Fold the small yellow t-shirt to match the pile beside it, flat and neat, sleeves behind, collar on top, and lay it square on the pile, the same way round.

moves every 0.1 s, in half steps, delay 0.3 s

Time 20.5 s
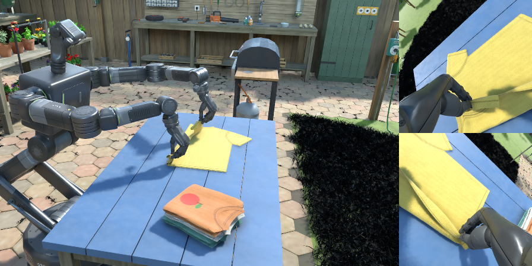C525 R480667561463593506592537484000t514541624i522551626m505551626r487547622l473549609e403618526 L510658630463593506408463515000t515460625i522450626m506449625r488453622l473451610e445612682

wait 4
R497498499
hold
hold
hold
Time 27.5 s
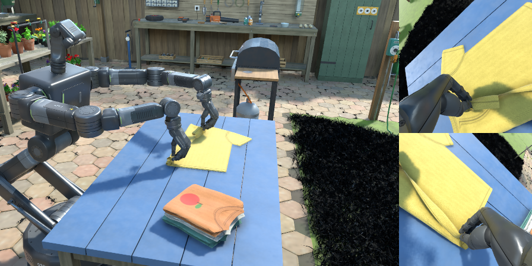C525 R480669560460591507590541485000t514541624i522551626m505552626r487547622l473549609e405618529 L511666630459591507410459515000t515460625i522450626m506449625r488453622l473451610e445616678

hold
L496496499500500500500
hold
hold
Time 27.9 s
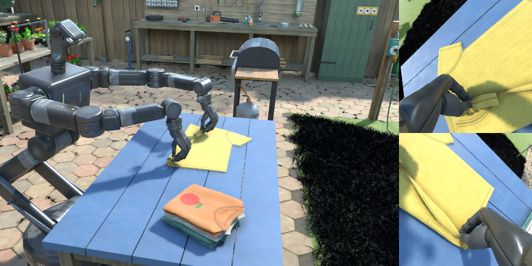C525 R480670560458591507589542485000t514541624i522551626m505552626r487547622l473549609e405619530 L510670630459591507411458515000t515460625i522450626m506449625r488453622l473451610e445618678

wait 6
R500498500499500498500t506537479i496478489m500490494r500502500l499502500 L499496498t505462478i497522489m499510494r500498500l499498500
R504498499499500496500t503516492i498494497m499502498r500508500l498508501 L503496497499500498500t502483492i499505497m499497498r499489501l498489501
R504496499t501490500i499514500m499513500r499518500l498521501 L506496498499500496500t501509499i499486500m499487500r499476502l498482501
R504496499501500496500t501480500i500519500m500517500r500520500l500522500 L506496498498500494500t500519500i499479499m499483500r500478500l500478500
R504496499501500496500t502476501i499520499m500517500r501513500 L504496499t501523501i499479499m499483500r501485499l501486499
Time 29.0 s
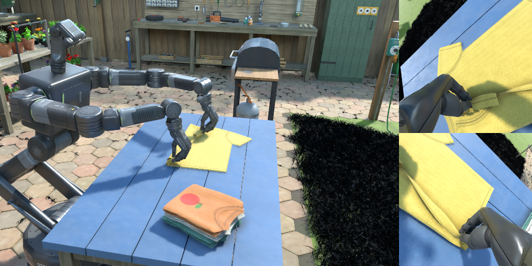C525 R481670560459591507590542485000t514541624i522551626m505552626r488548622l472550609e405619530 L511670630459591507411458515000t515460624i522449626m505449625r488452622l472450609e445618678

R503496497499500496500t500485501i499512499m500510500r501510500 L504494499501500496500t500515501i500488500m500489500
R503496497499500496500t500496500i499504499m500504500l501503499 L506494498501500496500t500505500i500497500m500495500r500498499l501497499
R504496499498500494500i500499500 L506494498499500496500t500499500
R506496498 L506496498499500496500t500499500
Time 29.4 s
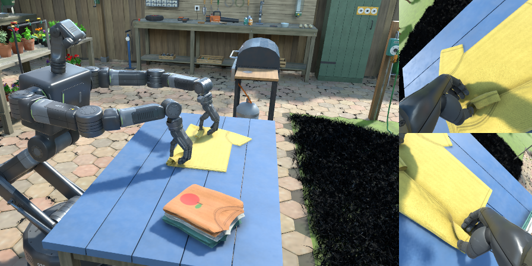C525 R482670560461592507591539484036t515521624i521573625m504572625r488569622l472573610e405619530 L513669629461592507409461516036t515479624i521427625m504429625r488428622l472428610e445618678

R506496498501500496500 L506496498499500496500
R504496499501500496500 L506496498499502496500
R504496499500500494500 L506496498498500494500
R506496498498500494500 L507496496500500494500
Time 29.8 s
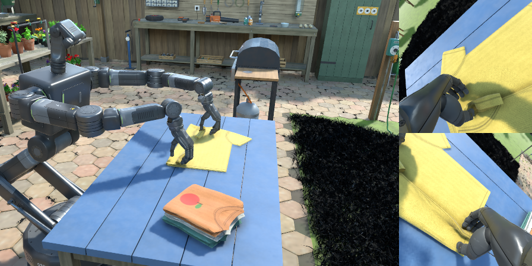C525 R484669560464593506592537484036t515521624i521572625m504572625r488572622l472575609e405618530 L514669629464593506408463516036t515479624i521427625m504428625r487427621l472426609e446618677

R507496496497500492500 L509496497499500492500e501494496
R509494497499500490500 L511494496499500490500
R513492496498500488500 L514492497499500490500
R516490497498500488500 L513490496498500488500
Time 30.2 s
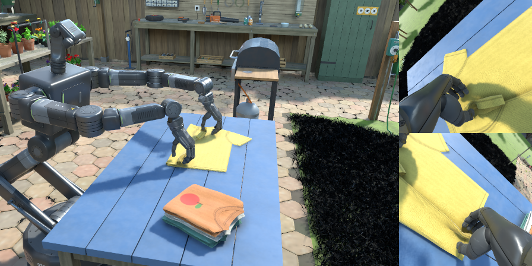C525 R486669560468594505593533484036t515521624i521572625m504572625r488573622l472575609e405618530 L516669629467594506407467517036t515479624i521428625m504428625r487427621l472426609e446618677

R518490496497500486500 L513488496497500486500
R520486495499500484500 L514486497497500486500
R520482495497500484500 L511484496497500484500
R519476494497500486500 L511478496497500484500
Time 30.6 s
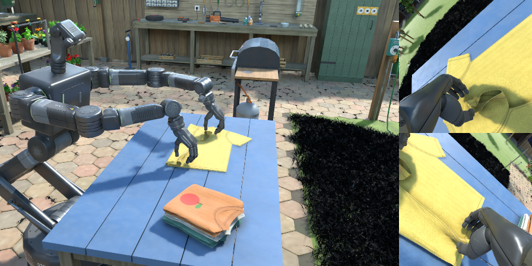C525 R490668559475597504595525484036t515521624i521572625m504572625r488573622l472575609e405618529 L520668628475597504405474517036t515479624i521428625m504428625r487427621l472426609e446617677

R520472495497500486500 L509474497497500484500
R520470495497500486500 L508468497497500486500
R520466495497500486500 L505464496497500486500
R515466495497500486500 L504464499498500488500
